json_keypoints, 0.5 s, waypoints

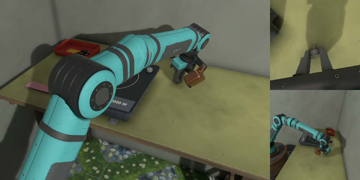R 972 160 14, 4 26 -96, 99 -14 0, 23. Base. Camera 175 -365 639, 57 56 -59, 71 -70 1
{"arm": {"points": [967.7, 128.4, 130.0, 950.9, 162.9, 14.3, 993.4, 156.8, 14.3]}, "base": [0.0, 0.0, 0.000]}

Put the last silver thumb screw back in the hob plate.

{"arm": {"points": [951.3, 140.6, 220.7, 944.9, 169.5, 103.9, 964.8, 167.4, 104.0]}}
